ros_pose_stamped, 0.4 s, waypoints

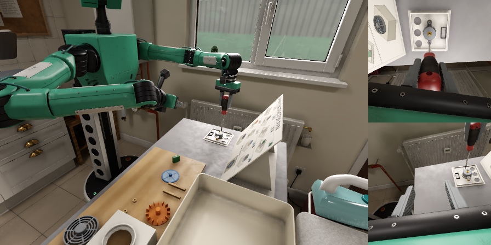R 538 -219 234, 11 88 -46, 99 -12 0, 56. L 734 -8 180, 0 -1 -100, -93 36 0, 33. Base. Camera 810 -886 525, -28 84 -47, 94 33 3
right_pose: {position: {x: 0.5385, y: -0.2185, z: 0.2341}, orientation: {x: -0.639, y: -0.565, z: -0.391, w: 0.346}}
right_gripper: {position: 0.0564}
left_pose: {position: {x: 0.7337, y: -0.0081, z: 0.1798}, orientation: {x: 0.567, y: -0.823, z: 0.004, w: 0.002}}
left_gripper: {position: 0.0328}
base: {forward: 0.0000, left: 0.0000, turn_left: 0.000}

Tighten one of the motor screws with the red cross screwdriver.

right_pose: {position: {x: 0.5394, y: -0.2190, z: 0.2334}, orientation: {x: -0.638, y: -0.566, z: -0.391, w: 0.346}}
left_pose: {position: {x: 0.7356, y: -0.0075, z: 0.1778}, orientation: {x: 0.155, y: -0.988, z: -0.002, w: 0.001}}
left_gripper: {position: 0.0001}
base: {forward: 0.0001, left: -0.0001, turn_left: -0.001}
